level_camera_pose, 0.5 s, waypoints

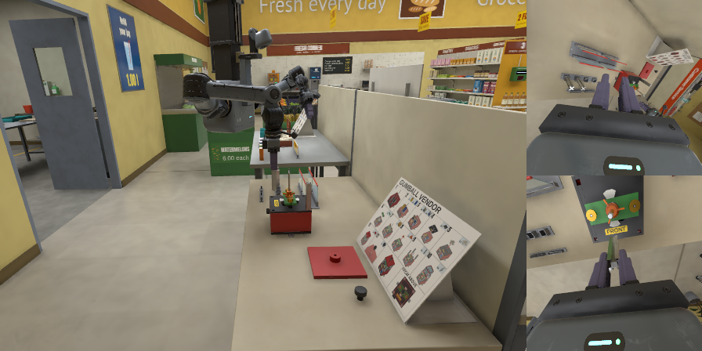R 33 355 1187, 0 100 1, 0 1 -100, 19. L 261 215 1700, 15 82 -55, 22 -57 -79, 20. Base. Camera 631, -1 32 95, 100 3 0
R508589547500600501500501400019 L565554675515582445522443421020 B500500500

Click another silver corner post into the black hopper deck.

R506600527500600500500500400001
